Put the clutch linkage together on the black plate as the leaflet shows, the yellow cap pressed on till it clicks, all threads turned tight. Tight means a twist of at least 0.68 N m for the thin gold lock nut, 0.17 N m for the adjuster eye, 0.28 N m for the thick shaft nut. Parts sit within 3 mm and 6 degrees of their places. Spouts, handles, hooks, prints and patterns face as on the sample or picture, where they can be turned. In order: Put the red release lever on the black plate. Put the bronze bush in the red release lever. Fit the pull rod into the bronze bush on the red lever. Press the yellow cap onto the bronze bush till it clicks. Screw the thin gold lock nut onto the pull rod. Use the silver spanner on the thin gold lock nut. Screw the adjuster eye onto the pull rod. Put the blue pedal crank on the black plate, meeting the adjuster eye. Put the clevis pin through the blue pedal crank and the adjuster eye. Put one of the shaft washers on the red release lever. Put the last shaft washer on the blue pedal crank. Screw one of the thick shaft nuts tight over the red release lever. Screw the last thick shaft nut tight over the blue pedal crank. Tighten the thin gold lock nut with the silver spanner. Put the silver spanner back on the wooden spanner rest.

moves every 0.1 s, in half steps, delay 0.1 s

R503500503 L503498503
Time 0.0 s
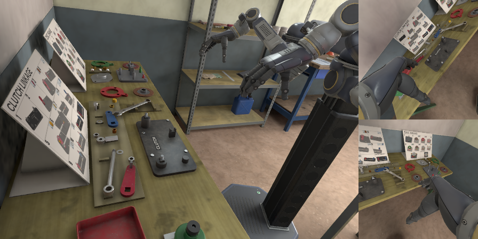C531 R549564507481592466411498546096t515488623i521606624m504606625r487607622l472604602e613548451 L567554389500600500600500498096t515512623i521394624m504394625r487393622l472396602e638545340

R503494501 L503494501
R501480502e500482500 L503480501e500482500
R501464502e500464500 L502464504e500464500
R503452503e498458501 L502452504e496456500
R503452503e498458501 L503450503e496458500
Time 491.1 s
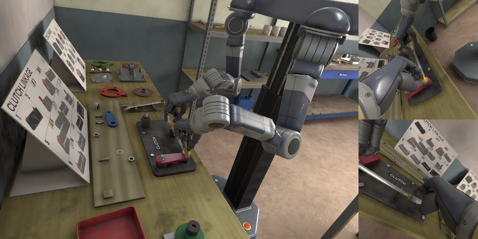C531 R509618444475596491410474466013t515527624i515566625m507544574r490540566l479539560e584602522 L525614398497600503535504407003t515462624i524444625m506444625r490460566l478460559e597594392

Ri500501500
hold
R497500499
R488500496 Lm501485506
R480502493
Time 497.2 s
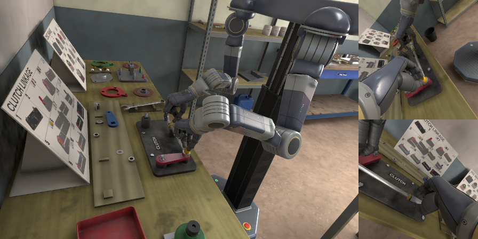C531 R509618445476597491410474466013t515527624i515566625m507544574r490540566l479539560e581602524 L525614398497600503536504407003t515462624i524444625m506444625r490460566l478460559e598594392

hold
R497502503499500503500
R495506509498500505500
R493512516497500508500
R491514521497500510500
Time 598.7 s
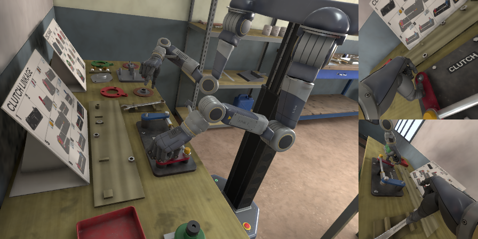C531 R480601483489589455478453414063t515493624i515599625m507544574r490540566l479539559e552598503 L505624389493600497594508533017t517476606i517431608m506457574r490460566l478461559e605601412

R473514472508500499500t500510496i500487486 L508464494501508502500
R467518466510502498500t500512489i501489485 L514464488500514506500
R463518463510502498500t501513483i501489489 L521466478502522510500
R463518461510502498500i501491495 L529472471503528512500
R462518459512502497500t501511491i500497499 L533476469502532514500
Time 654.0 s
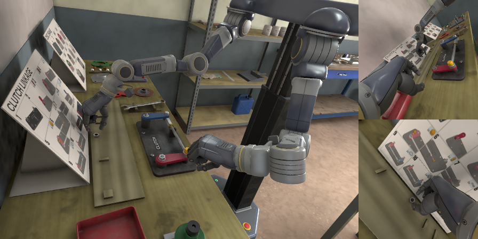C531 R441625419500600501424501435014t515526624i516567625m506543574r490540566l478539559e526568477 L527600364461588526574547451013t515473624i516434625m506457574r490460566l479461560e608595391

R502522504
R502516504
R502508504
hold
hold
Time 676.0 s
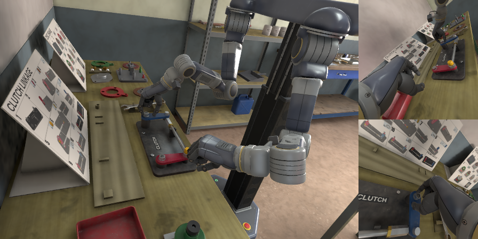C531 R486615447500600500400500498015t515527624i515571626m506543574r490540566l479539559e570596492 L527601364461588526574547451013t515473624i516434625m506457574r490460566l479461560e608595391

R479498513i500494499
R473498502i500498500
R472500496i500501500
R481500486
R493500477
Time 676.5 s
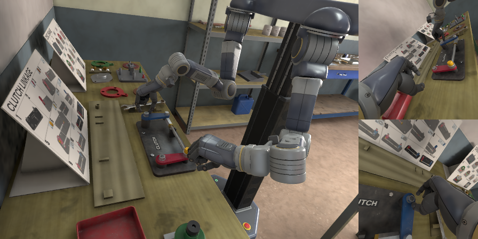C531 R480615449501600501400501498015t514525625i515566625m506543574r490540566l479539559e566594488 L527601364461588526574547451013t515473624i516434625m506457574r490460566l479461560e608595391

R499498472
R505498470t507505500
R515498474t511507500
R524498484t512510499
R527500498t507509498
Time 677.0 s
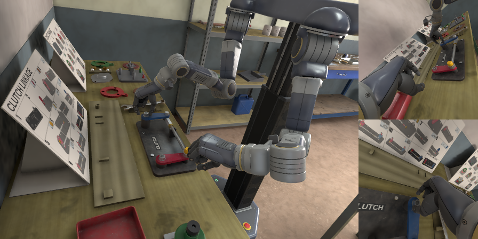C531 R482615443500600500400500498015t515525625i515567625m506543574r490540566l479539559e567593486 L527601364461588526574547451013t515473624i516434625m506457574r490460566l479461560e608595391

R529498508t500501500
R521498520t497498500
R511498528t496497501
R503502533
R497502536i499495499
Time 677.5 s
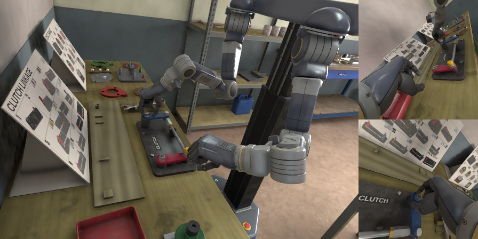C531 R486614444500600500400500498015t516528624i516571626m506543574r490540566l479539559e569596490 L527600364461588526574547451013t515473624i516434625m506457574r490460566l479461560e608595391

R489500526i500493499
R480498515i500494499
R474498504i500498500
R472500496i500500501
R481500486e492488475
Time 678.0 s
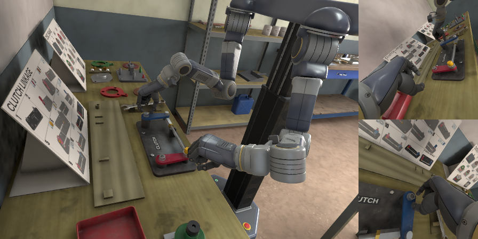C531 R481615449500600500400500498013t515527625i515566625m506543574r490540566l479539559e567595489 L527600364461588526574547451013t515473624i516434625m506457574r490460566l479461560e608595391

R493498477i500501500
R499498472
R505498470t507505499
R515498474t511506500
R521498483t513510499
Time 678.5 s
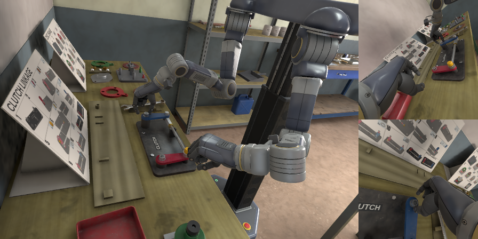C531 R480615445501600501400501498020t506520625i515567625m506543574r490540566l479539559e566593486 L527600365461588526574547451013t515473624i516434625m506457574r490460566l479461560e607595391

R516500496t508508499
Rt500502500
Rt497498500
R503498503
hold
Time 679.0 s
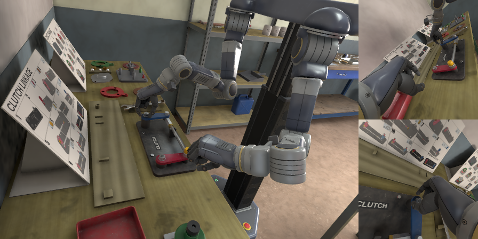C531 R483615442500600500400500498011t518529624i515567625m506543574r490540566l479539559e568594486 L527600364461588526574547451013t515473624i516434625m506457574r490460566l479461560e608595391

Rt499499500
hold
R503500501
hold
R501500502
hold
R501498502
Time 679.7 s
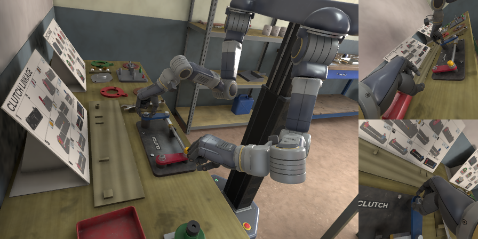C531 R483615442500600500400500498013t516527624i515567625m506543574r490540566l479539559e568594486 L527600364461588526574547451013t515473624i516434625m506457574r490460566l479461560e608595391

R508498503
R518498506
R521498513
R516500524
R508500529
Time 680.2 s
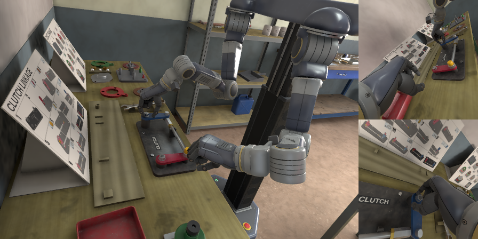C531 R487615443500600500400500498015t516527624i516570626m506543574r490540566l479539559e569595489 L527601364461588526574547451013t515473624i516434625m506457574r490460566l479461560e608595391

R500500537i499497499
R493500535i499493499
R483500522i500492499
R475500508
R471500499i500499500
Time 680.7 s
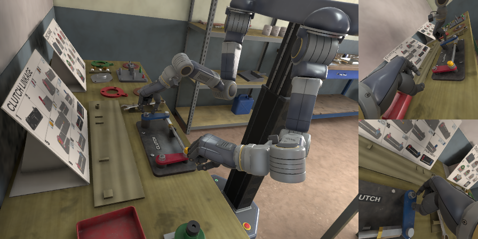C531 R483615449500600500400500498013t515527624i515565625m506543574r490540566l479539559e568596490 L527600365461588526574547451013t515473624i516434625m506457574r490460566l479461560e608595391

R477500490i500501500
R488498481
R496498476i500501500
R501498471t505505500
R510498472t508507500
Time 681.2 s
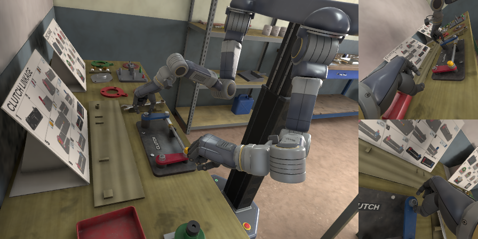C531 R480615445501600501400501498020t508520624i515566625m506543574r490540566l479539559e566593486 L527600365461588526574547451013t515473624i516434625m506457574r490460566l479461560e607595391

R520498479t510510500
R525500492t507510499
R529500503t502503500
R526498515t499499500
R517498525t497497500e514508514
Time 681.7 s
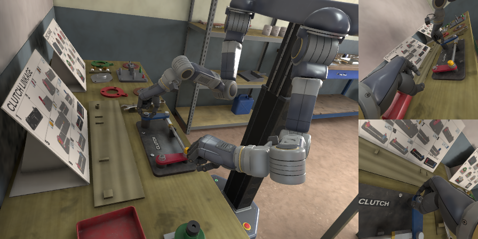C531 R486615443500600500400500498011t518529624i515567625m506543574r490540566l479539559e569595489 L527600364461588526574547451013t515473624i516434625m506457574r490460566l479461560e608595391

R506498530
R500500537
R493502535i499493499
R483500522i500492499
R475498508
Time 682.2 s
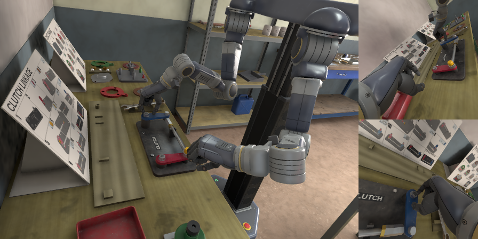C531 R484615450500600500400500498013t515527624i515567625m506543574r490540566l479539559e569596491 L527600365461588526574547451013t515473624i516434625m506457574r490460566l479461560e608595391

R473498498i500499500
R477500490i500501500
R488500481
R496498476i500501500
R502498469
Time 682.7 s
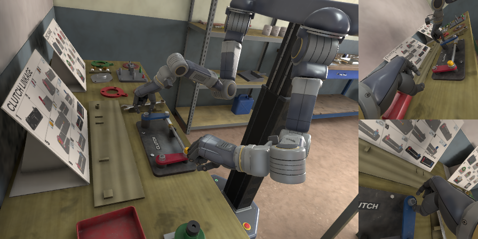C531 R480615447501600501400501499017t508522624i515566625m506543574r490540566l479539559e566594486 L527600365461588526574547451013t515473624i516434625m506457574r490460566l479461560e607595391

R509500470t509506500
R519498477t511509500
R526500494t508509499
R530500505t502503500
R526498515t498499500
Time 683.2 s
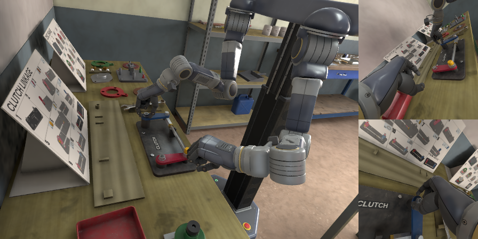C531 R485615442500600500400500498011t518529624i515566625m506543574r490540566l479539559e569594487 L527601364461588526574547451013t515473624i516434625m506457574r490460566l479461560e608595391

R516498524
R506498530
R498500538t499499500
R493502535i499494499
R485500521i499493499
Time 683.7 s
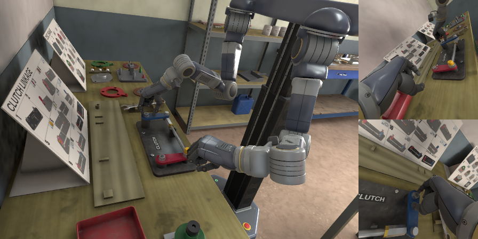C531 R486615448500600500400500498014t516527624i515569626m506543574r490540566l479539559e570596492 L527601364461588526574547451013t515473624i516434625m506457574r490460566l479461560e608595391

R475498508i500495499
R471498499i500499500
R477500490i500501500
R488500481
R496498476
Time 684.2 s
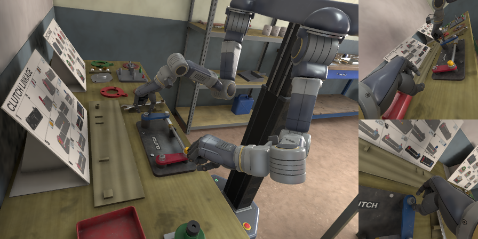C531 R480615447501600501400501498017t511523625i515566625m506543574r490540566l479539559e566594487 L527601364461588526574547451013t515473624i516434625m506457574r490460566l479461560e608595391

R501498471
R509500470t509506500
R519498477t511509499e513498495
R525498492t508510499
R530498505t501503499
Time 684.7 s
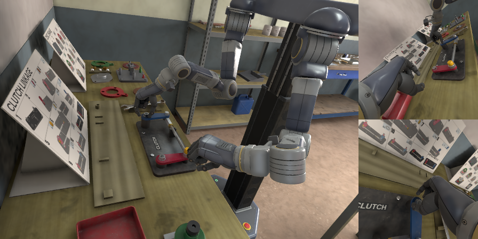C531 R483615441500600501400500498012t518528624i515567625m506543574r490540566l479539559e568593486 L527601364461588526574547451013t515473624i516434625m506457574r490460566l479461560e608595391

R526498515t498499500
R517500525
R506500530t498498501
R498502538
R493502535i499494499
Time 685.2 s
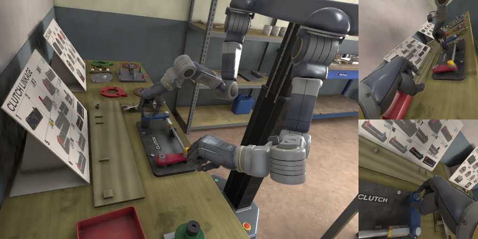C531 R486615446500600500400500498016t516527625i515573626m506543574r490540566l479539559e570596491 L527601364461588526574547451013t515473624i516434625m506457574r490460566l479461560e608595391

R485500526i499492499
R483498511
R490500502i500499500
Ri500501500
hold
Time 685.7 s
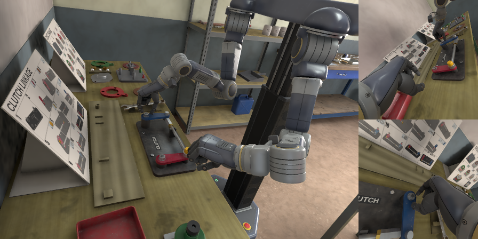C531 R483615449500600500400500498013t515527625i515566625m506543574r490540566l479539559e569596490 L527601364461588526574547451013t515473624i516434625m506457574r490460566l479461560e608595391

R502498504
hold
hold
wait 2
R502492504
R502482504
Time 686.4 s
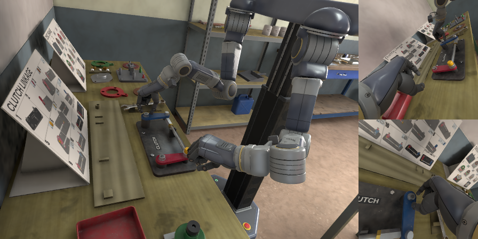C531 R483615449500600500400500498013t515527625i515567625m506543574r490540566l479539559e569596490 L527601364461588526574547451013t515473624i516434625m506457574r490460566l479461560e608595391

R500470504
R501464502
R501468502
R501476502
R502486504
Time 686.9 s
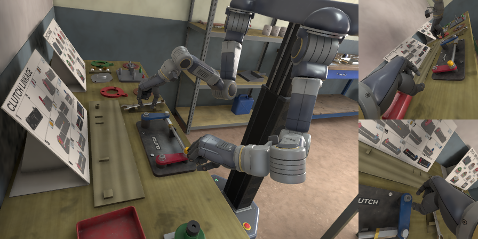C531 R483607450500600500400500498013t515527625i515567625m506543574r490540566l479539559e567594487 L527601364461588526574547451013t515473624i516434625m506457574r490460566l479461560e608595391

hold
hold
hold
Rt500499500i500502501m500500501
Rt499491501i500512502m499501511
Rt499477502i504525502m498513534
